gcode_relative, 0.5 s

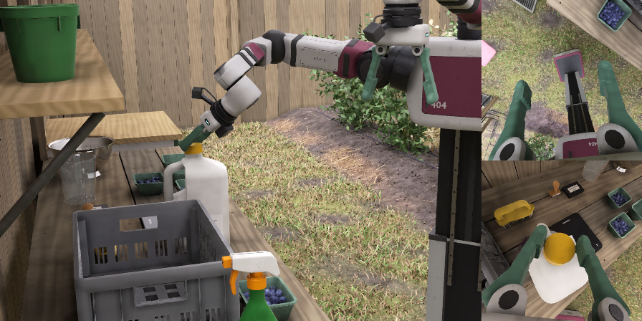R 300 -627 282, 0 -77 -63, -100 1 0, 45. L 527 -15 470, 0 0 -100, 0 -100 0, 100. Camera 1654 336 656, -83 -50 -25, -51 86 -3

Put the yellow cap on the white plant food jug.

T1 G91 G1 X0.7 Y-0.1 Z0.5 A-0.1 B0.2 C0.1 S62.0
T2 G91 G1 X0.0 Y0.4 Z0.0
